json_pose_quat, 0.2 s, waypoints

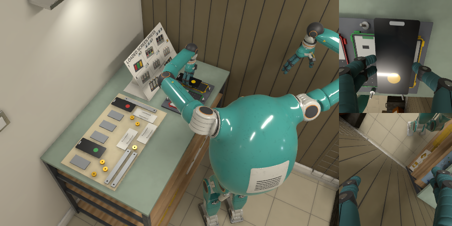R 267 -350 1153, 0 0 -100, 0 100 0, 126, tips 0 -75 146, 12 74 147, -12 74 147. L 569 131 883, -1 0 -100, 75 -66 0, 64, tips 0 39 145, 12 -42 146, -12 -42 147. Base. Camera -711 571 2262, 60 -15 -79, -23 -97 0
{"right": {"position": [0.267, -0.350, 1.153], "rotation": [0.000, 0.000, 1.000, -0.001], "gripper": 0.126, "thumb": [0.000, -0.075, 0.146], "index": [0.012, 0.074, 0.147], "middle": [-0.012, 0.074, 0.147]}, "left": {"position": [0.569, 0.131, 0.883], "rotation": [0.001, -0.911, -0.412, 0.004], "gripper": 0.064, "thumb": [0.000, 0.039, 0.145], "index": [0.012, -0.042, 0.146], "middle": [-0.012, -0.042, 0.147]}, "base": [0.000, 0.000, 0.000]}

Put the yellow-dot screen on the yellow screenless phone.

{"right": {"rotation": [0.000, 0.000, 1.000, 0.000]}, "left": {"position": [0.569, 0.126, 0.881], "rotation": [0.000, -0.911, -0.412, 0.003], "gripper": 0.050, "thumb": [0.000, 0.034, 0.145], "index": [0.012, -0.037, 0.146], "middle": [-0.012, -0.038, 0.146]}, "base": [0.000, 0.000, -0.001]}
